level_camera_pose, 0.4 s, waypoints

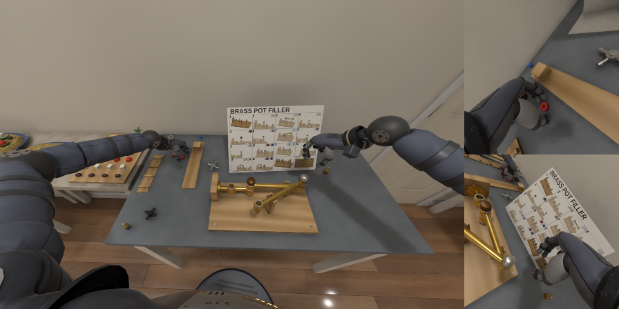R 296 428 369, 0 100 0, -58 0 81, 32, tips 15 23 124, 24 70 125, 6 70 125, -10 41 66, -21 39 60. L -259 596 537, 0 100 0, -41 -1 -91, 30, tips 15 -24 125, 24 -69 125, 6 -70 125, -10 -41 66, -22 -39 59. Base. Camera 611, 0 73 68, 100 0 0
R574607342500600500442500581032t500500500i500500500m500500500r500500500l500500500 L435649384500600500459499409030t500500500i500500500m500500500r500500500l500500500 B500500500

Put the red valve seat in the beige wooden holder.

Rr500499500 L435649384500600499459499409015t500491499i500507500m500508500
